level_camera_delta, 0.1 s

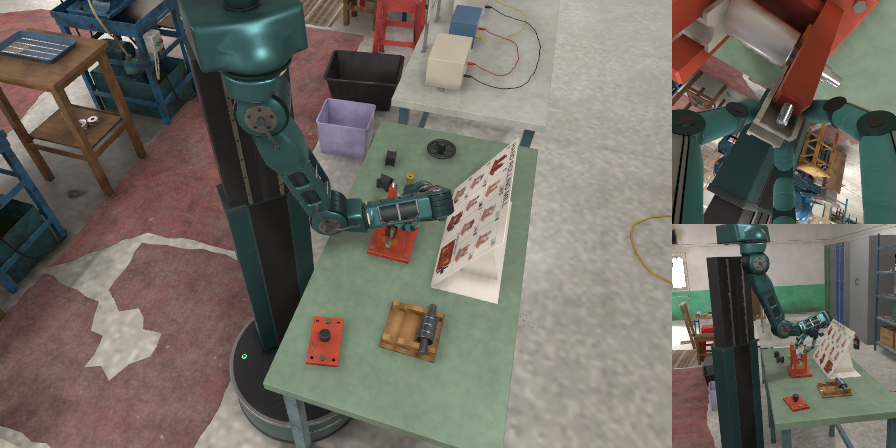R 141 1059 965, -48 83 28, -38 10 -92, 42, tips 0 -32 152, 25 14 151, -25 14 151. Base. Camera 1233, -2 75 66, 100 2 0

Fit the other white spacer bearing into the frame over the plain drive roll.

R500525500500500500485t500507498i496497499m504497498 B500500500
